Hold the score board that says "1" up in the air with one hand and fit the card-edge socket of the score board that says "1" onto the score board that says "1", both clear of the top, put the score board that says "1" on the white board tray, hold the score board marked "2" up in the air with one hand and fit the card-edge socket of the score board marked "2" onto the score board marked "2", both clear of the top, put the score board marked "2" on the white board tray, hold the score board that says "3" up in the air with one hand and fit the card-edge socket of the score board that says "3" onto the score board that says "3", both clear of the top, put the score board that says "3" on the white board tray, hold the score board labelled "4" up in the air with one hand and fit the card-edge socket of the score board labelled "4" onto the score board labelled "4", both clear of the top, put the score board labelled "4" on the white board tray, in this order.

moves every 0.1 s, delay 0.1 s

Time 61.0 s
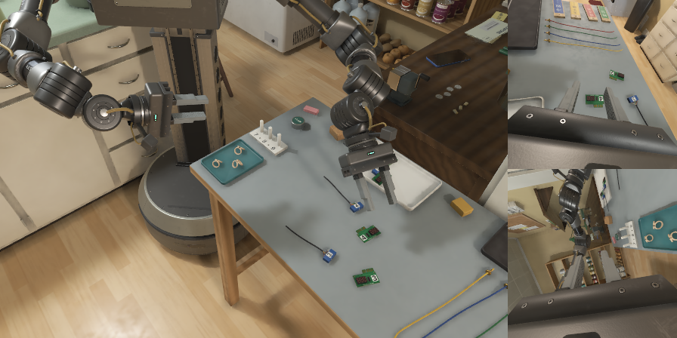C547 R468641427588525539477597490032e364622448 L563676380526558423405500468044e565648497

L484519448498507500500e471508459
L485515452498506500500e472502460
L487511459499506500500e475499465
L489506468499504499500e480497472
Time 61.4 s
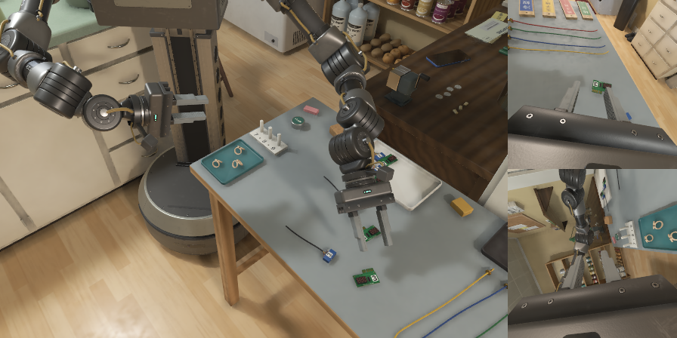C547 R468641427588525539477597490032e364622448 L557683360519556420403499476044e554651480

L492504477499503499500
L495502488
L498500496
hold
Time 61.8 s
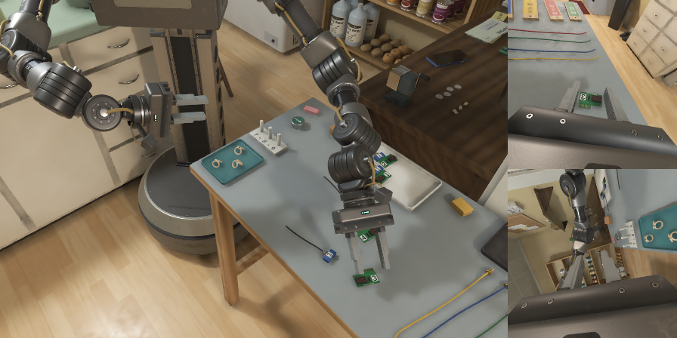C547 R468641427588525539477597490032e364622448 L554685350516556418402500481044e548649472

L499500500
hold
hold
L499502500500500500519
